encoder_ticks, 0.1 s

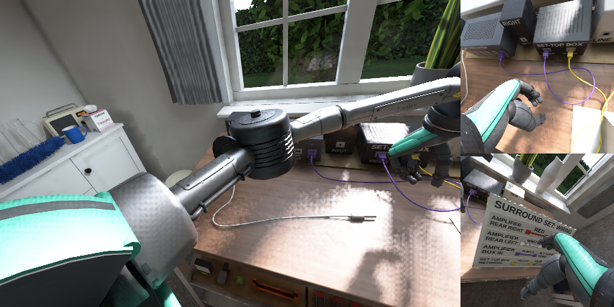R joints 79 56 -33 108 62 -99 34, 554 -278 273, 0 0 -100, 100 0 0, 96, tips 15 -12 123, 21 106 124, 4 106 125, -13 107 122, -28 104 102. L joints 100 7 -77 55 -112 98 -68, 649 12 124, -10 -42 -90, -39 -82 43, 21, tips 15 -29 124, 23 -65 125, 7 -65 125, -10 -40 66, -22 -39 59. Torso joints 163. Base. Head 46 25. Camera 167 66 463, 52 65 -55, 70 -70 -17
2951,2687,1672,3282,2758,917,2438,96,15,-12,123,21,106,124,4,106,125,-13,107,122,-28,104,102,3187,2132,1166,2672,770,3167,1274,21,15,-29,124,23,-65,125,7,-65,125,-10,-40,66,-22,-39,59,163,0,0,2048,2571,2329

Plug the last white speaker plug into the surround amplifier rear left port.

2951,2687,1672,3282,2758,917,2438,96,15,-12,123,21,106,124,4,106,125,-13,107,122,-28,104,102,3187,2132,1166,2671,769,3166,1274,21,15,-29,125,24,-65,125,7,-65,125,-10,-40,66,-21,-39,59,163,0,0,2048,2571,2330
